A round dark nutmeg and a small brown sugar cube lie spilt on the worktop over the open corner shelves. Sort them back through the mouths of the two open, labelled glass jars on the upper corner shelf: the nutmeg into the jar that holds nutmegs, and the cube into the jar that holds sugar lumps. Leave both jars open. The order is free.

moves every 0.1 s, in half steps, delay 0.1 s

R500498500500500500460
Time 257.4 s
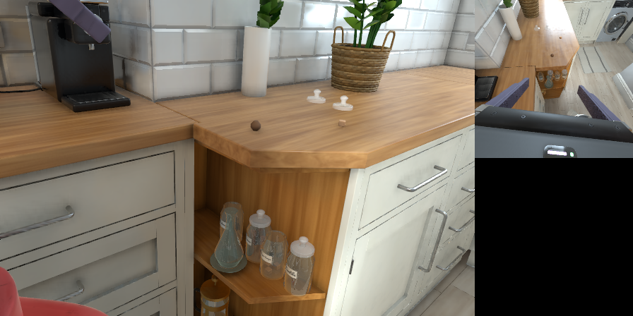C522 R445512397559568543550511414128

R510502507498500501460
R526508519496502501460
R546514533494504502500
R565520547491506501500
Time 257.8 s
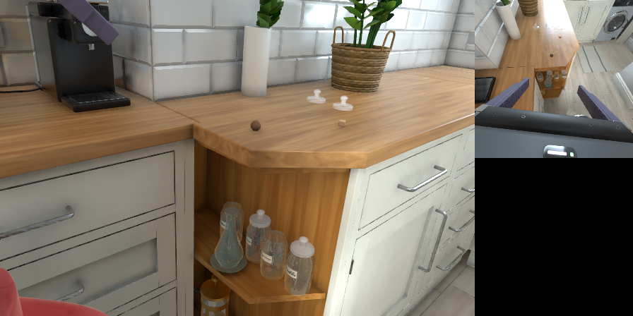C522 R449514399559569541549509413123

R582526557490506503460
R592530562488504504460
R595530564489504505460
R598532565491504504460
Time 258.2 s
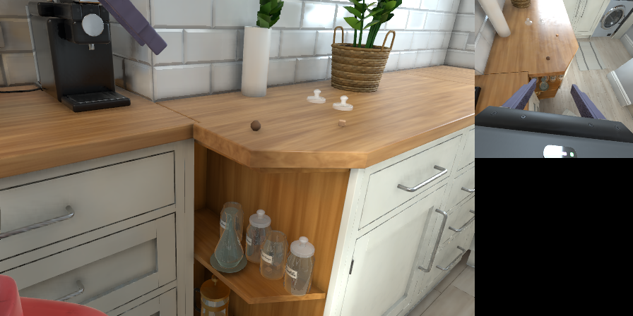C522 R467520412559574532546503411087

R600532564491502504460
R599532562492502506466
R599532559494502505500
R601534558494500505500
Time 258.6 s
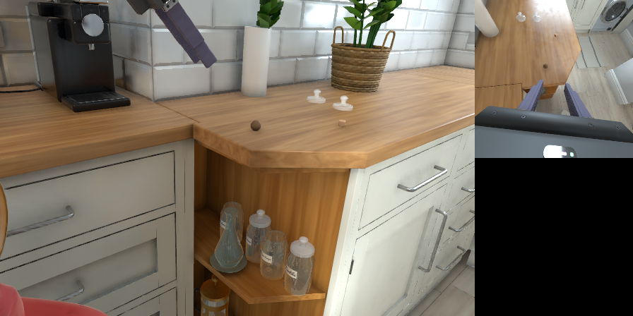C522 R488527425556579525543499410051

R599534559495500506500
R602534560495500506500
R601534558495500506500
R602536557496498505500
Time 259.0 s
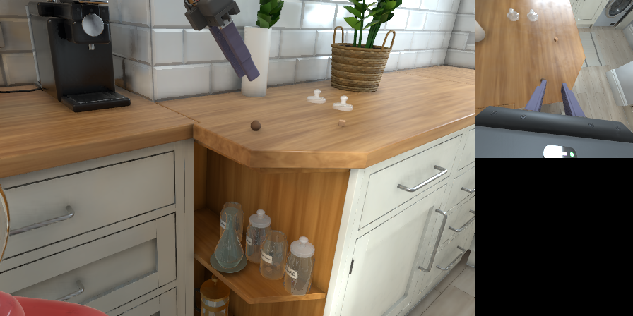C522 R510535438552583521543496410039

R601536555498498504500
R601536555499498506500
R601538555499498506500
R603538554499496506500
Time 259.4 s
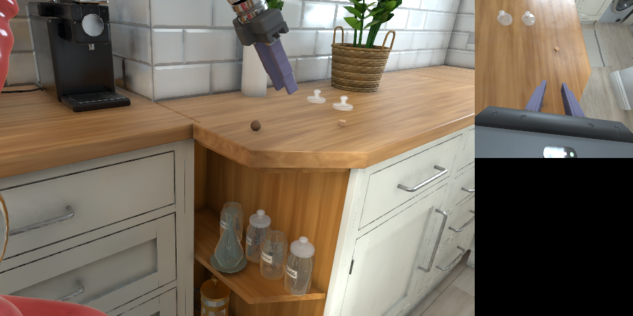C522 R532543450547586519544496410039

R603540551501496504500
R602540550502496503500
R597540549502496503500
R588536543502496503500
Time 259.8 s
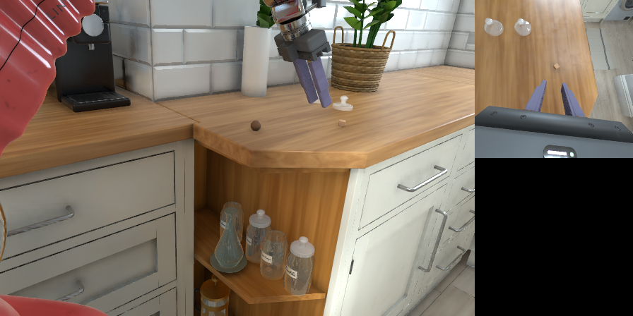C522 R554552461543588520546497411039

R571528533504496502500
R552520524
R529510513503498500500
R511504505
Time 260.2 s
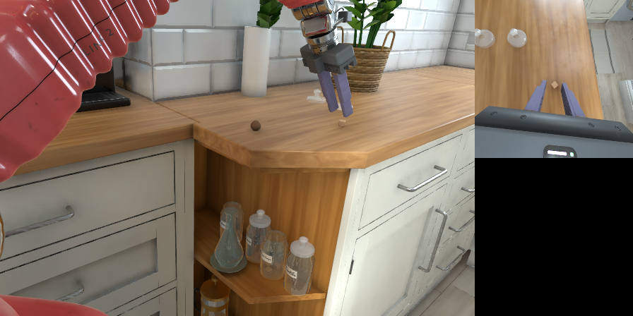C522 R568558468541589522548499412039

hold
R500498500
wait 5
R499496498
R499494498
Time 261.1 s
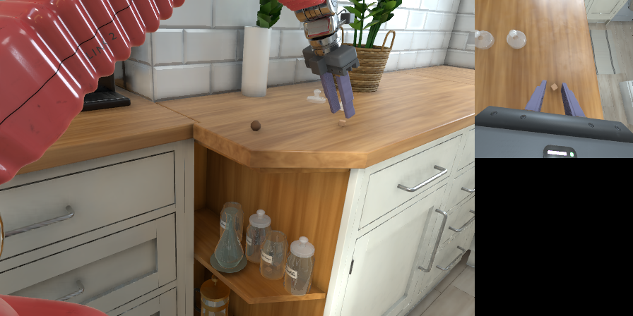C522 R569558468541588523548500412039

hold
hold
hold
R502500499502508499500
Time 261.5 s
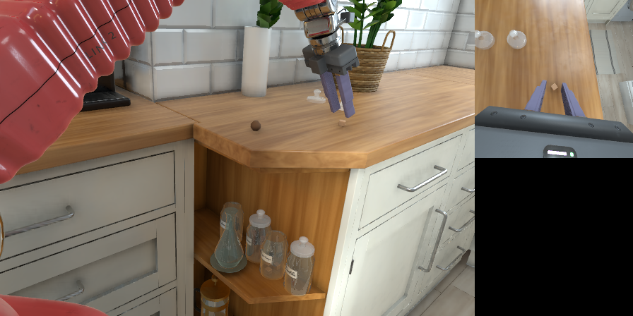C522 R568558468541588523548500412039

R503502498502520499500
R503504498500528500500
R503506498500530500500
R503506498499530498500
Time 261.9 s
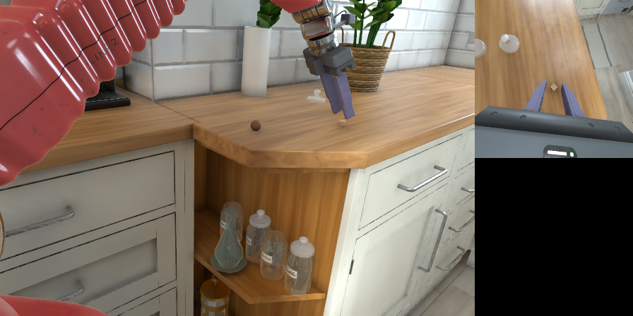C522 R569559468544588517534501406039

R503506498499530498500
R500508497500526500500
R502508496500524500500
R503506498500522500500
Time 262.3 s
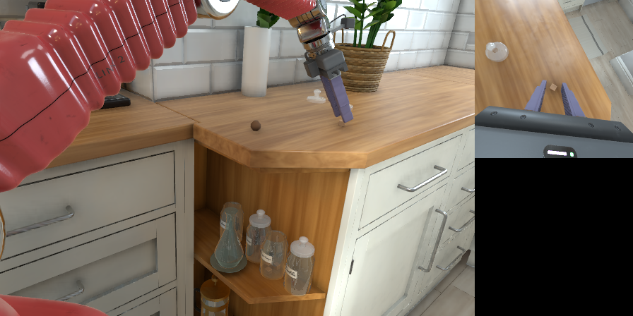C522 R569561467546588507514500401039

R502508499500518500500
R500506497499514498500
R502506499499512498500
R500508500500508500500
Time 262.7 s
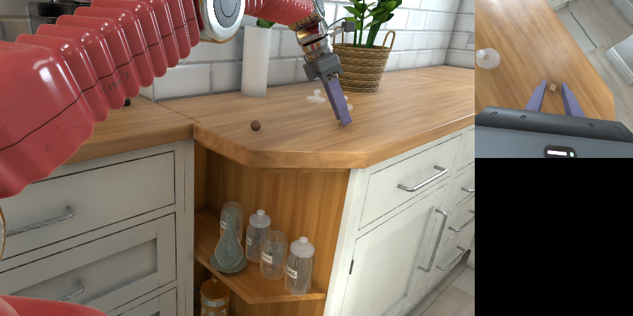C522 R570563467547588500501500400039

R500508500500504500500
R500508500502502499500
R502510499
R500498500
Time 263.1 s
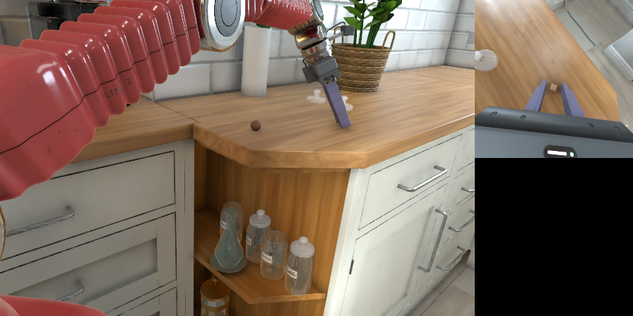C522 R570565467548588500498501400039

R500498497498500501500
hold
R502498499
hold
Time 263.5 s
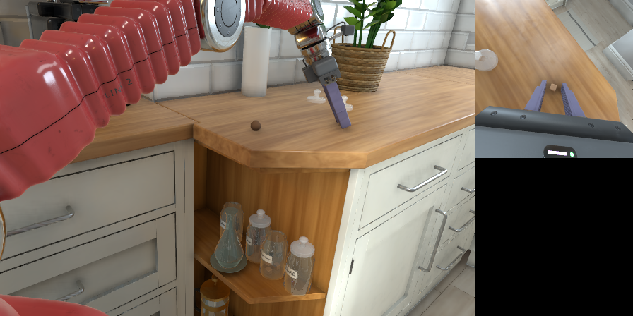C522 R570565467547588499498500400040

hold
R502496499
R502494499
hold
R499496498
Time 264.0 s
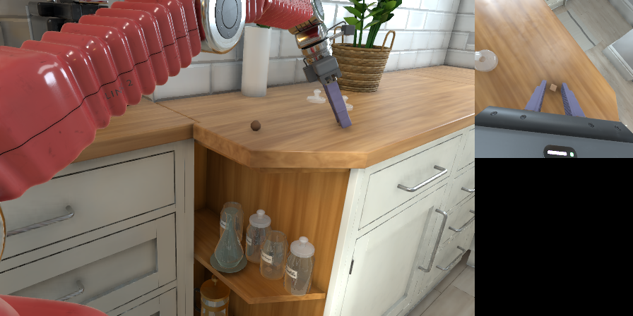C522 R570565467547588499498500400039

hold
hold
R500498500500500500473
hold
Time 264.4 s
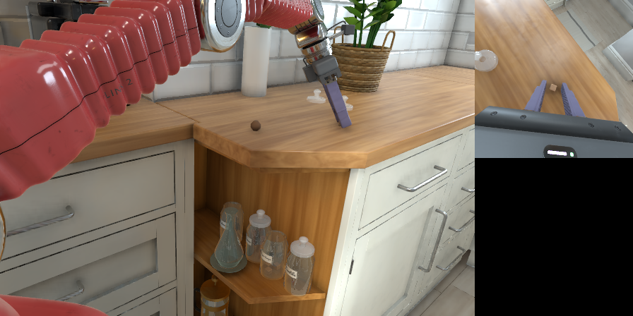C522 R570565467547588499498500400039

hold
hold
hold
hold
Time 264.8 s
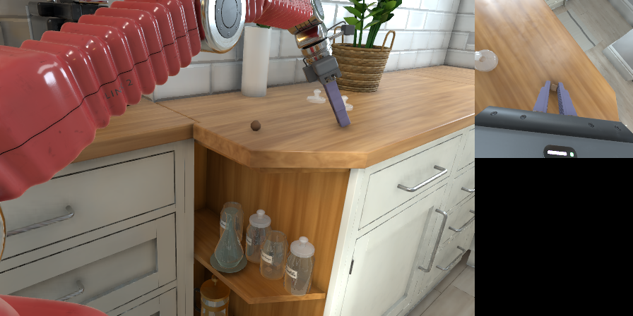C522 R570565467547588499498500400016

R499496498
R494492495
R489488491499500498500
R483486487498500497500
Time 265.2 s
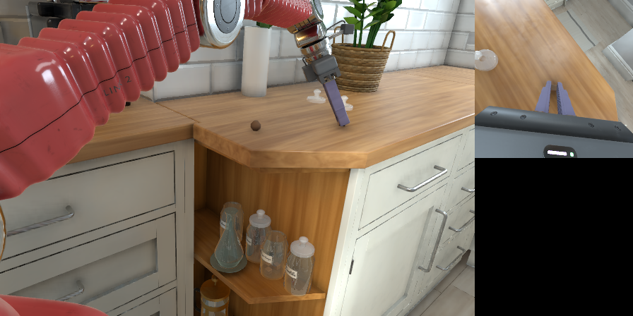C522 R569564466547588499498500400015

R481486487496500498500
R476482483495500496500
R470480479495500496500
R460476475497498495500
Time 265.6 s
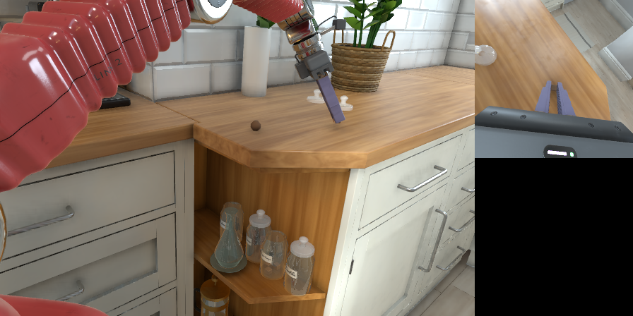C522 R565561463550587496498497400015

R452474468495498494500
R440468457493498490500
R428468448492496489500
R418470438493494487500
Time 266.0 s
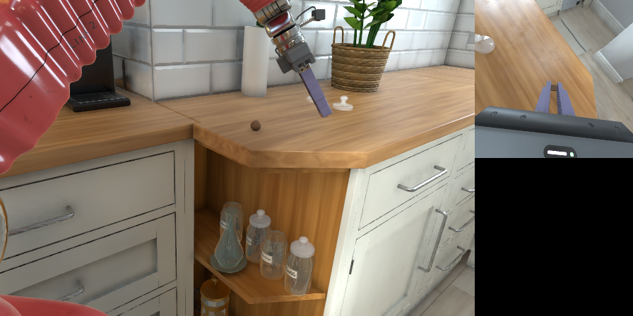C522 R553556455555583494500493400015

R412474433495494486500
R409480428495492486500
R409486428496492488500
R410492427498492487500
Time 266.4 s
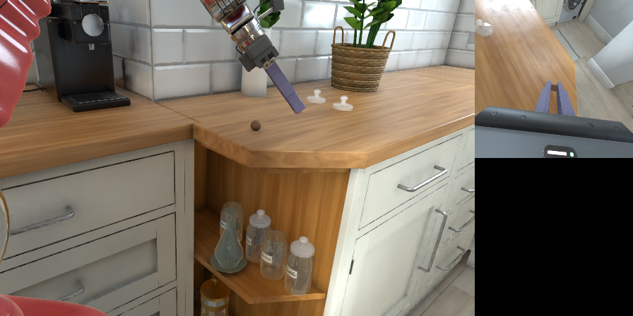C522 R534551441564577495505490401015

R410500427500490486500
R412510425500488486500
R416520427500486486500
R424532432501486487500
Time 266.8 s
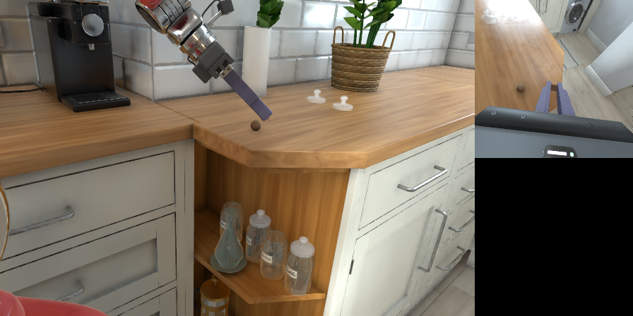C522 R515553425573569502512489401015

R434544439502486489500
R451560452502484489500
R467572465502484489500
R485582479503484490500
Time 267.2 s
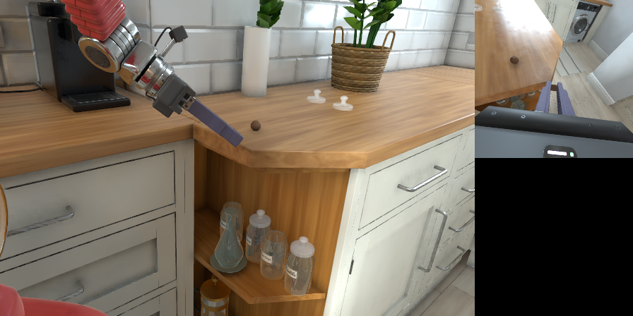C522 R502564413578561512523489403015

R500584490504482492500
R514582500504482492500
R520578508505484494500
R525572514504484495500
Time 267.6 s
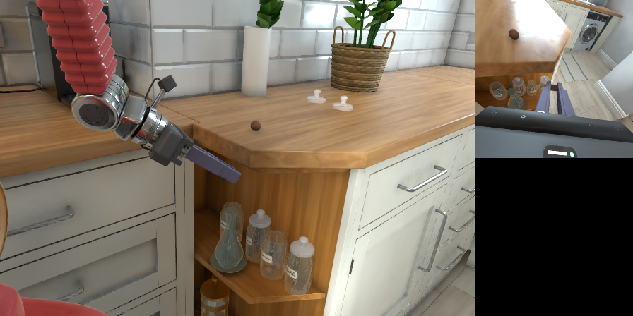C522 R503582411580555524534490407015

R526562516504484495500
R521548512503488498500
R516532508503492498500
R508514504
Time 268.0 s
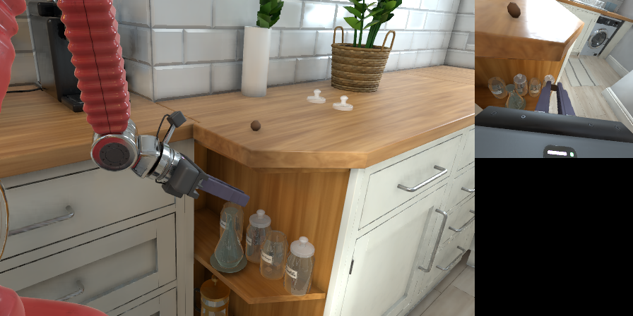C522 R508595414579552532543491410015

R503502500500498500500
hold
hold
hold
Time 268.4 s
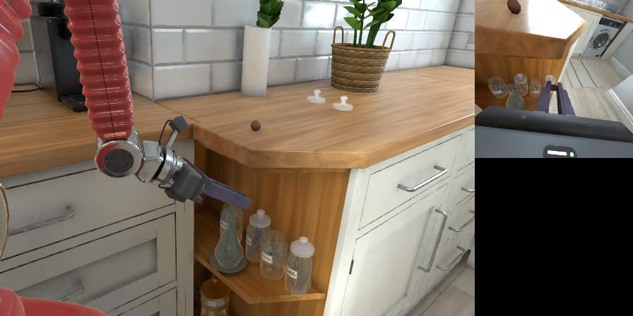C522 R509596414579552534544491411015

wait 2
R507512510502496499500
R515530521503494498500
R523548532503490498500
R528560542506486498500
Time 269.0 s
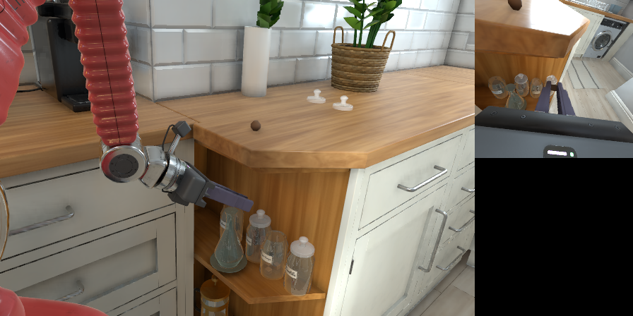C522 R510599417578551536546492412015

R535574552508482497500
R539582558508480497500
R544580562507480500500
R547574562507480500500
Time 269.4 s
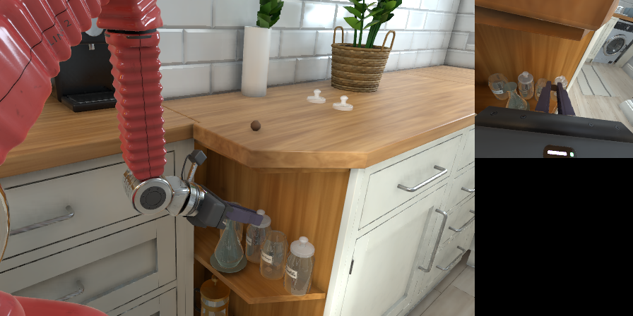C522 R518615427575547547556494417015

R548562559507480503500
R544548555505482504500
R535532542502486503500
R527520530501490502500
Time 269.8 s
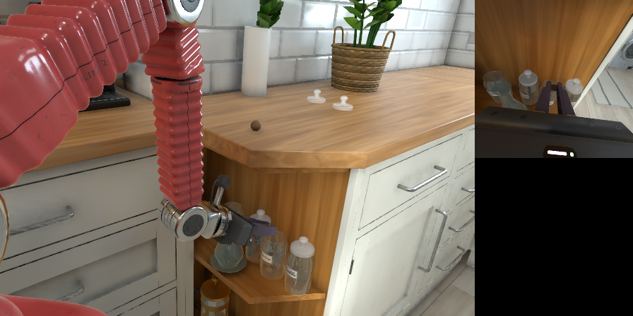C522 R528629440567546558566498425015

R520510520501494502500
R513508515501496502512
R506502508
R502498503
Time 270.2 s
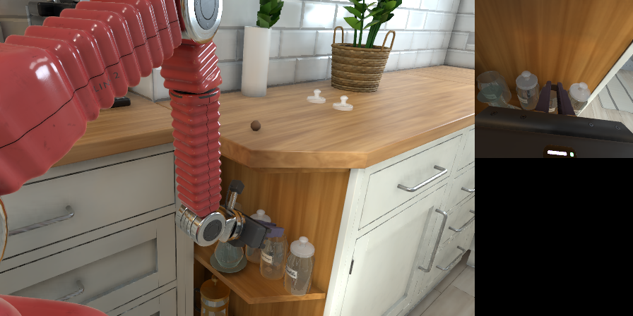C522 R533633445564546562570500428015

hold
hold
hold
hold
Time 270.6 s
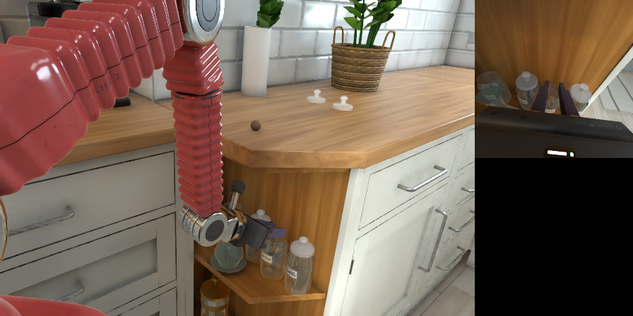C522 R533633446563546562570500429027

hold
hold
hold
hold
